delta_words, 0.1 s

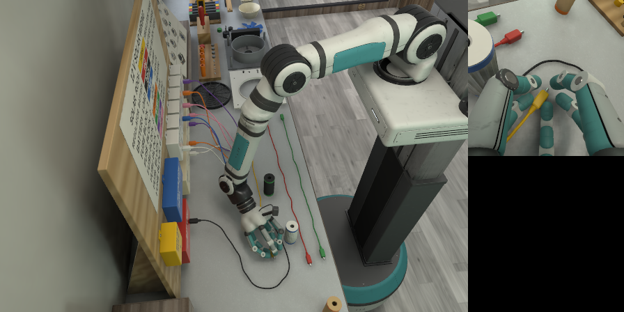R 68 1029 479, 47 61 -64, -88 39 -28, 28, tips 0 -23 147, 21 -7 147, 13 18 147, -11 18 146, -24 -9 147. Base. Camera 1059, -4 76 65, 100 5 0

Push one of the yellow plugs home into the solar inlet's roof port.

R right 1 down 1 tipaway 0 close 4t500505500i495502500m497495500r498501501l500501500 B500500500
